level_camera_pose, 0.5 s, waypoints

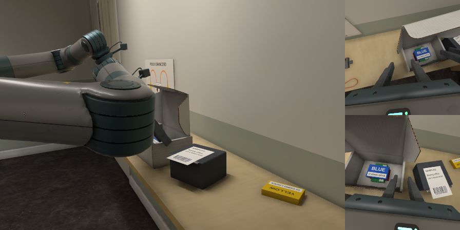R -38 246 779, 50 81 29, 47 2 -88, 35. L -158 164 982, 45 88 11, 33 -5 -94, 60. Base. Camera 336, -1 21 98, 100 4 0
R490561445550581529547502412035 L461541495545588511533495406060 B500500500

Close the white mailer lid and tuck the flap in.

R492550443534585541529532410036 L469544515556583501516490402060
